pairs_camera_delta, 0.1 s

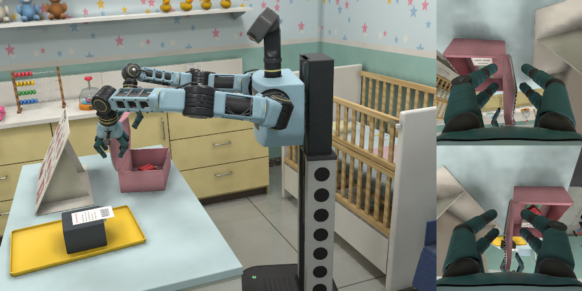R -368 -84 1809, -3 99 -11, 100 3 0, 37, tips 19 -27 131, 19 26 131, -19 26 131, -19 -26 131. L -361 18 1513, -6 72 69, -99 1 -10, 37, tips 19 27 131, 19 -26 131, -19 -27 131, -19 26 131. Base. Camera 1481, -5 -94 -32

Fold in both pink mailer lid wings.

R: position x=-1 y=-1 z=+1 grip=+1 thumb thumb_x=+0 thumb_y=+0 thumb_z=+0 index index_x=+0 index_y=+0 index_z=+0 middle middle_x=+0 middle_y=+0 middle_z=+0 ring ring_x=+0 ring_y=+0 ring_z=+0 | L: position x=+0 y=+0 z=+0 thumb thumb_x=+0 thumb_y=-1 thumb_z=+0 index index_x=+0 index_y=+0 index_z=+0 middle middle_x=+0 middle_y=+0 middle_z=+0 ring ring_x=+0 ring_y=+0 ring_z=+1
